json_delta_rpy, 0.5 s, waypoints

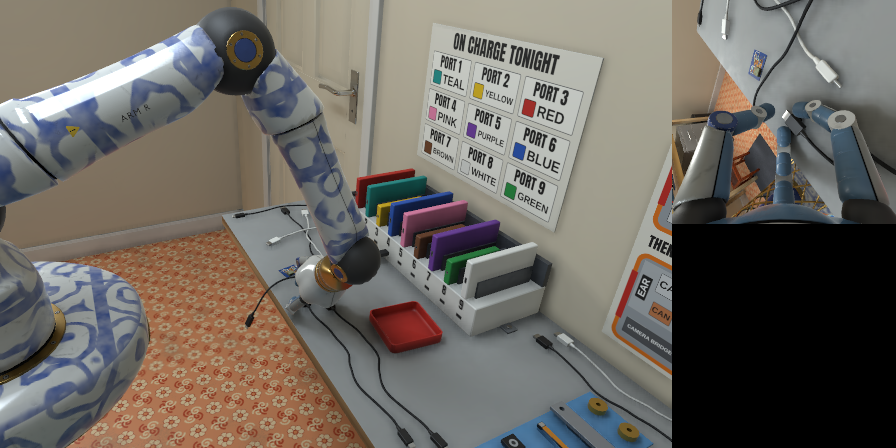R 516 147 800, -1 71 -71, 1 -71 -71, 25, tips 0 -21 147, 19 9 147, -18 10 146. Base. Camera 198 -558 1367, 42 77 -47, 89 -46 4

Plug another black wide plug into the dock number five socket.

{"arm": {"position": {"x": 0.6, "y": -12.0, "z": -1.6}, "rotation": {"roll": 0.1, "pitch": 0.2, "yaw": 0.0}, "grip": 0.19, "thumb": {"thumb_x": 0.0, "thumb_y": 0.3, "thumb_z": -0.1}, "index": {"index_x": -0.1, "index_y": 4.2, "index_z": -0.1}, "middle": {"middle_x": 0.3, "middle_y": 0.2, "middle_z": -0.1}}, "base": {"forward": 0.0, "left": -0.2, "turn_left": 0.0}}
